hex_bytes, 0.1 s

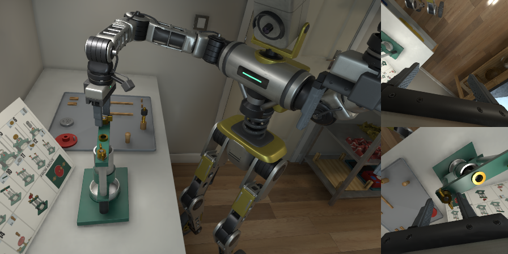R -191 471 658, 0 100 0, -9 0 -100, 52. L 262 204 303, 0 100 0, 68 0 -73, 110. Base. Camera 739, 10 57 81, 99 -17 0

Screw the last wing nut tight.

80680D80180080080087A800800800800800800000800800800
